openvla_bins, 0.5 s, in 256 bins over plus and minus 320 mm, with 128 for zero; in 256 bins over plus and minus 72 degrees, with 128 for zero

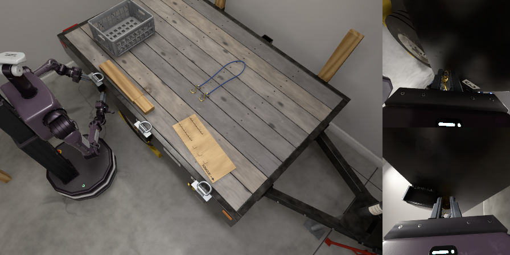R -658 -249 1950, 2 -95 31, 17 30 94, 18. L -784 -375 2012, 92 28 28, 40 -71 -58, 18. Base. Camera 2246, 4 -48 -88

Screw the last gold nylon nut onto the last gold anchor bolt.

128 128 128 128 128 128 1 128 128 128 124 124 130 0 128 128 128
